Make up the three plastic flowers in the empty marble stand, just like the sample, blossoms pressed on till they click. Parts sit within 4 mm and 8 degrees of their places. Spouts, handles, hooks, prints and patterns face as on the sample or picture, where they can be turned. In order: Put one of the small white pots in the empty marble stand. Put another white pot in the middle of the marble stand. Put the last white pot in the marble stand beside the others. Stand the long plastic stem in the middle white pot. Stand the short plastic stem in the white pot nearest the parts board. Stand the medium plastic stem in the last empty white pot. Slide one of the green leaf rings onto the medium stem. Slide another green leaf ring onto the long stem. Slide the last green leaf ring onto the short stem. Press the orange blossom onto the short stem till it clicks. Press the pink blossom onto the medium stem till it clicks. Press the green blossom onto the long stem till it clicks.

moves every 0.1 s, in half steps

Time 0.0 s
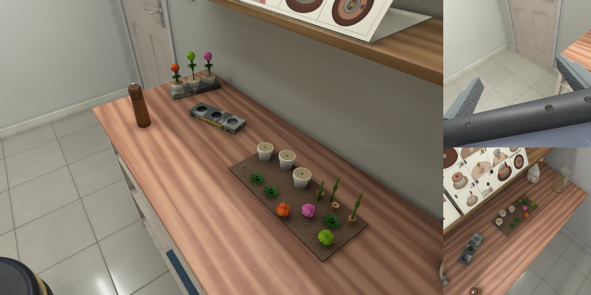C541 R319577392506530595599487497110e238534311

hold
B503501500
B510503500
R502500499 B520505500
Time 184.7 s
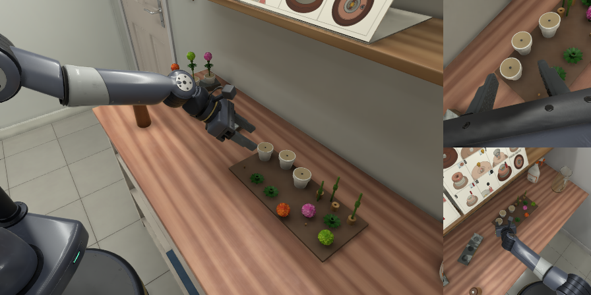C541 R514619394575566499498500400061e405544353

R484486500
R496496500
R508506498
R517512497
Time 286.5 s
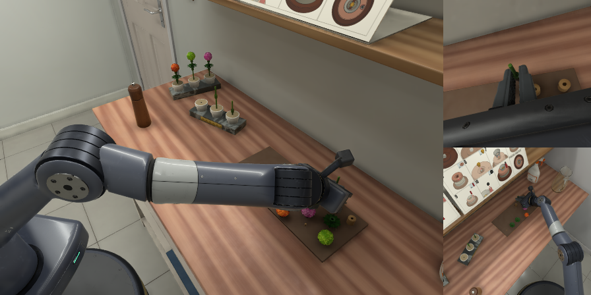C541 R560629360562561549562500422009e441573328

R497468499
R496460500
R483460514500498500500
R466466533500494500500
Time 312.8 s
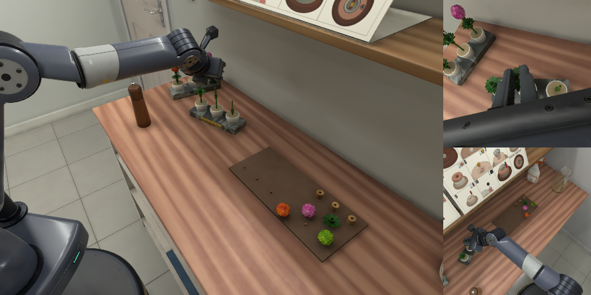C541 R489604450527568568593499464011e407547360

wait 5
R501498497
hold
R499498498
hold
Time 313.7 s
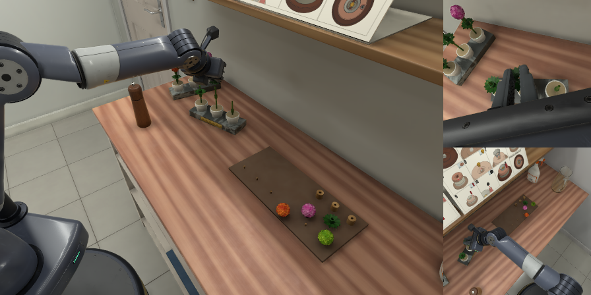C541 R490604450527568568593500464011e407547360

R497502499
R496510497
R496516497
R499516498
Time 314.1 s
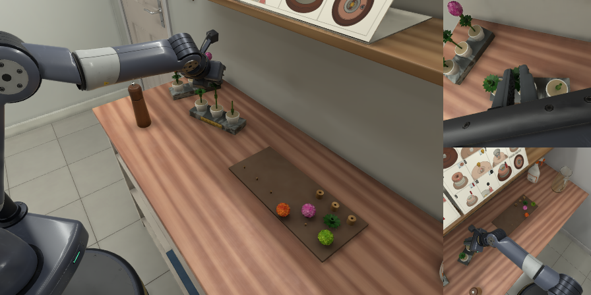C541 R489607450527568568593500464011e407547360

R500520500
R499530498
R497532499501500502500
R497524499
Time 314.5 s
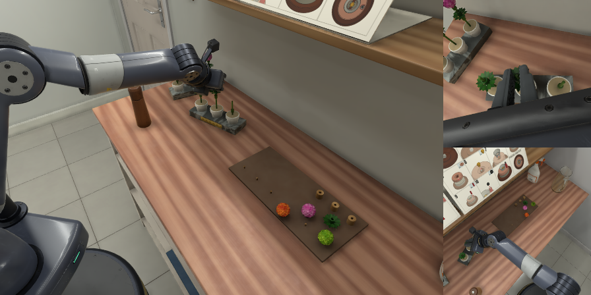C541 R489613450526568568593500464011e408548361

R499514498500500500513
hold
hold
hold
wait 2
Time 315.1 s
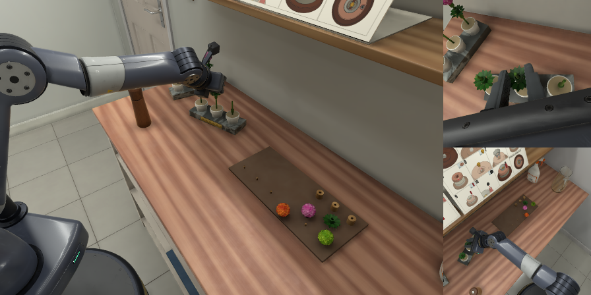C541 R489614450526568568593500464024e409549361

R497492499
R497482499
R499468498
R501462493
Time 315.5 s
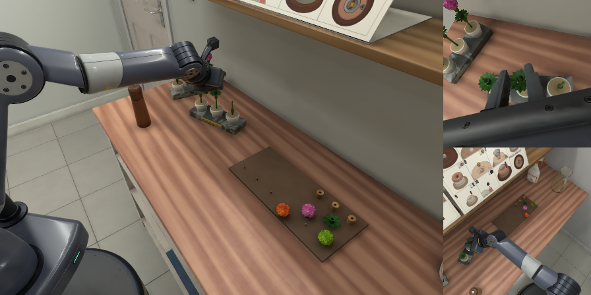C541 R489611450526568568593500464024e408548360

R510466476502502499500
R520476457502502499505
R533488431502502499500
R543498412502504499500
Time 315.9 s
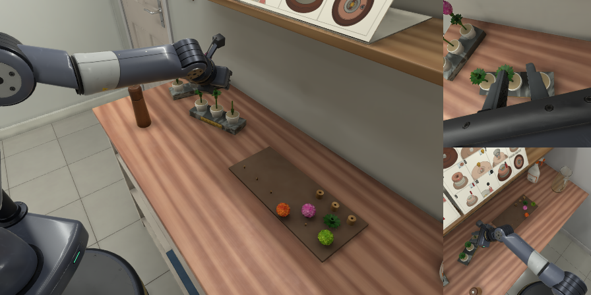C541 R495606439528567568593500462029e408546356

R545508404
R545512404502504499500
R549512402502504499500
R547512403502504499500
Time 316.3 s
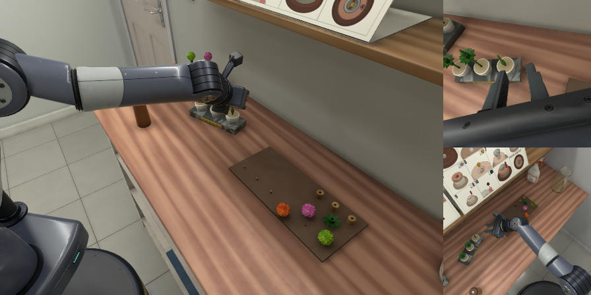C541 R506608418530566569592500460029e411546348

R549512402502506499500
R546512401502506499500
R547512403502506499500
R545512404502504499500
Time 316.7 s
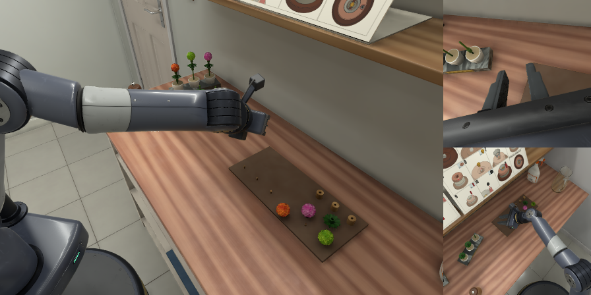C541 R515611400533565568590500456029e417548340

R545512404501504497500
R547512403501506497500
R546512406502506499500
R547512403502506499500
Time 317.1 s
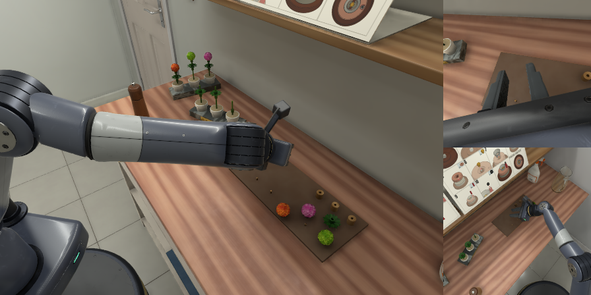C541 R525614379536564568588500453029e423552332

R547512403502504499500
R547510403502504499500
R547512403502504499500
R548514405502506499500
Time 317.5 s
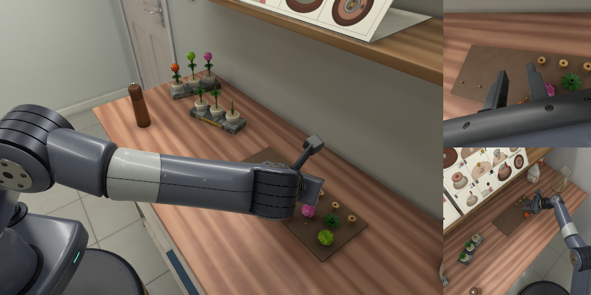C541 R538618355538563567587501450029e431560323

R548520409
R550528413502504499500
R546542435
R543552458
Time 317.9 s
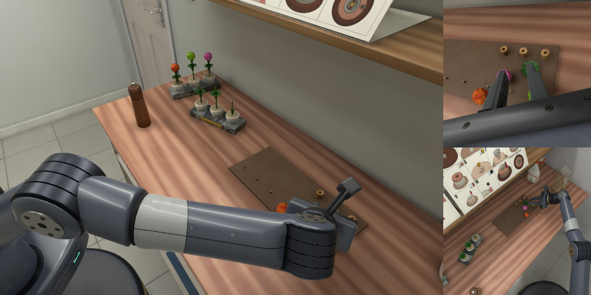C541 R547624340540562567586501448029e440574314

R530546484
R516530500
R505514504
hold
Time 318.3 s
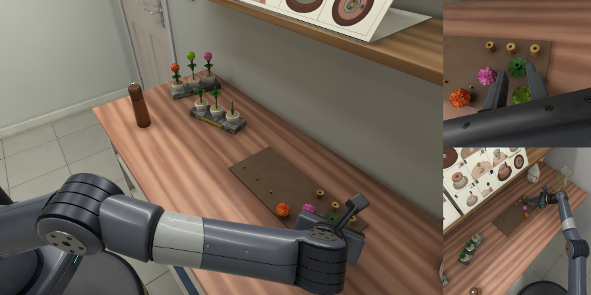C541 R552632339540562567585501448029e445584313

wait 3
R498498501
R497498502
hold
hold
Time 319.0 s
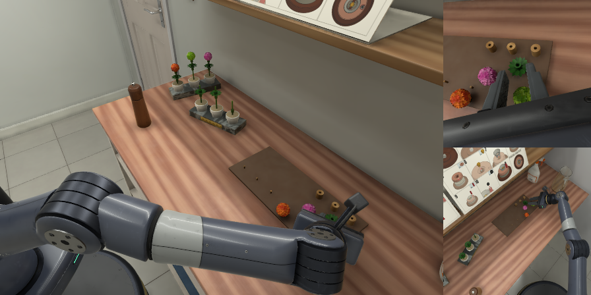C541 R552632339540562567585501448029e445583313

hold
R502504508500500500496
R509512516
R514520524
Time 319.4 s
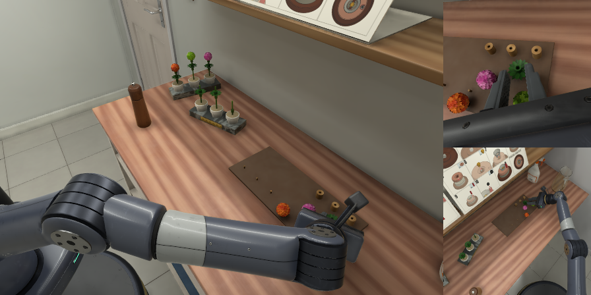C541 R553634341540562567585501448025e446585314

R515522526501500497500
R512516521
R507510512
R501504506500500500500
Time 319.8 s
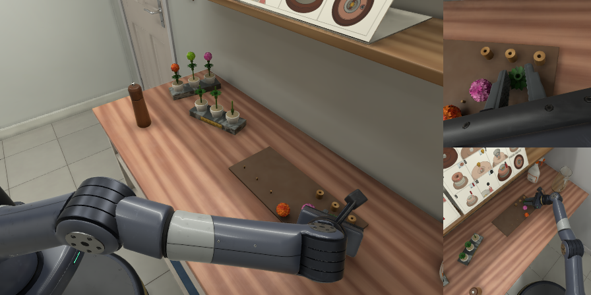C541 R555637345541562567585500448025e448589316

R498500501
hold
R499498498500500500496
hold
R497498499500500500496
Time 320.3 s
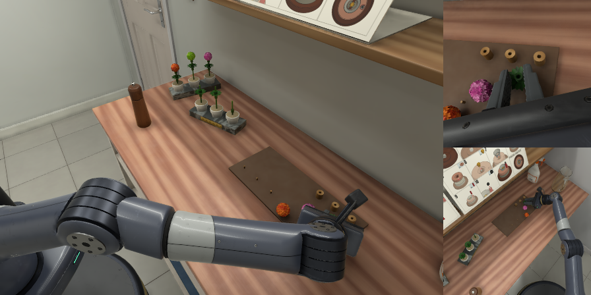C541 R556637345541562567585500448021e448590316

hold
R498498501500500500496
hold
R498498501500500500497
